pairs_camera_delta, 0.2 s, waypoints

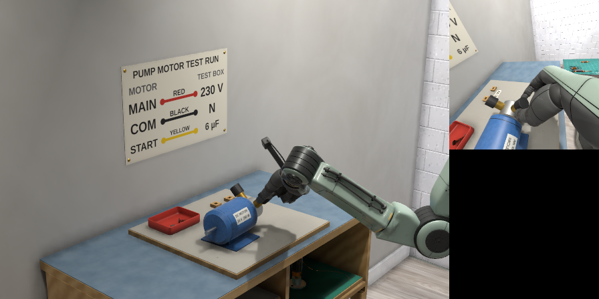R 111 121 1695, -57 54 62, 65 -18 74, 14, tips 20 33 149, 21 78 150, 8 54 84, -14 50 75. Base. Camera 751, 0 -95 -30

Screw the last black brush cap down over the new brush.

position x=-1 y=-1 z=+0 rotation rx=+0.4 ry=-0.3 rz=+0.0 grip=-3 thumb thumb_x=-17 thumb_y=+3 thumb_z=+0 index index_x=+16 index_y=-4 index_z=-1 middle middle_x=+0 middle_y=+0 middle_z=+0 ring ring_x=+0 ring_y=+0 ring_z=-1 | base forward=+0 left=+0 turn_left=+0.0
